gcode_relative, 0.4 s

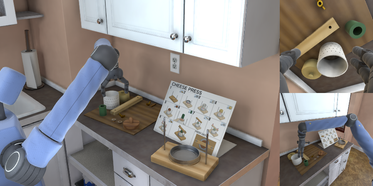R 769 239 1053, 8 17 -98, -90 43 0, 119, tips 0 -72 177, 15 70 178, -15 70 178. Base. Camera -129 -1420 1826, 50 77 -39, 83 -56 -3

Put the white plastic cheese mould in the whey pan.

G91 G1 X11.9 Y68.2 Z-4.7 A0.8 B0.0 C0.8 S119.6
